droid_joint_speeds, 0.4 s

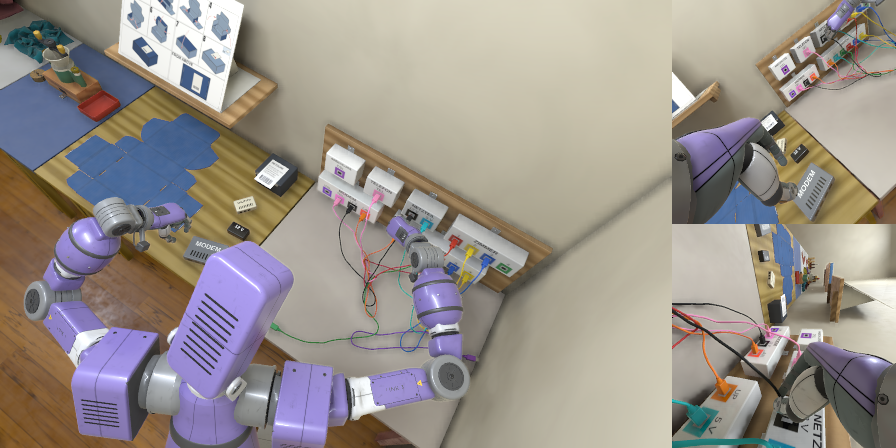R joints 108 79 -75 93 94 -33 -71, 621 -420 224, 71 -34 -62, 44 90 0, 0, tips 16 38 123, 17 54 125, 6 44 68, -10 40 60. L joints 84 59 -22 122 82 -94 15, 458 220 264, 0 -1 -100, -82 57 -1, 15, tips 15 -25 124, 15 -68 125, 6 -43 75, -10 -40 67. Torso joints 387. Base. Camera -22 -173 1251, 51 -3 -86, 11 -99 10

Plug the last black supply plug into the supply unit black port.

[0.01, -0.01, 0.02, -0.04, 0.04, -0.04, -0.05, 0.99, -0.002, -0.009, 0.004, -0.002, 0.009, 0.003, 0.000, 0.002, -0.001, 0.000, 0.002, -0.002, 0.00, 0.00, 0.00, 0.00, 0.00, 0.00, 0.00, 0.84, 0.000, 0.000, 0.000, 0.000, 0.000, 0.000, 0.000, 0.000, 0.000, 0.000, 0.000, 0.000, 0.000, 0.000, 0.000, 0.000]
